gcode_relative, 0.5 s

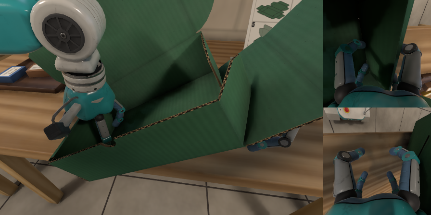R 356 -95 849, 0 51 -86, 69 62 37, 75, tips 0 -44 124, 44 0 123, 0 45 124, -44 0 123. L 360 176 785, 1 15 -99, -70 71 10, 71, tips 0 44 123, 41 0 123, 0 -41 123, -44 0 123. Base. Head 7 42. Camera 157 10 1050, 74 9 -67, 12 -99 0

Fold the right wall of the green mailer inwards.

T1 G91 G1 X-0.2 Y5.2 Z-11.4 A-20.4 B-0.2 C0.0 S74.8
T2 G91 G1 X0.0 Y0.0 Z0.0 A0.0 B0.0 C0.0 S89.1
T2 M100 (index) 2.1 0.0 0.7
T2 M100 (middle) 0.0 -3.5 -0.5
